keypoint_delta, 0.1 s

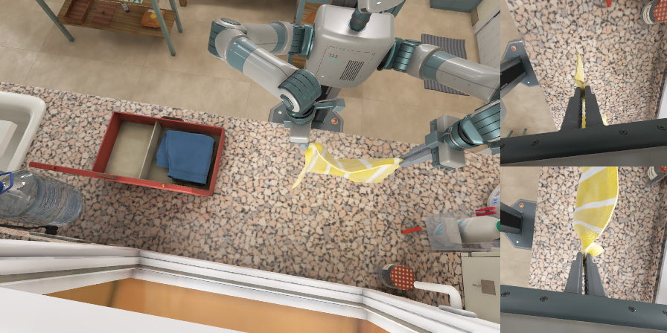R 170 737 317, 23 97 -6, -17 -2 -98, 5. L 468 737 265, -18 98 1, -17 -2 -98, 6. Base. Camera 1987, 1 95 32, 100 -1 0

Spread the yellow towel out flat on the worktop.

R483508480492502476493498486 L488510479498495476499501484 B500500500
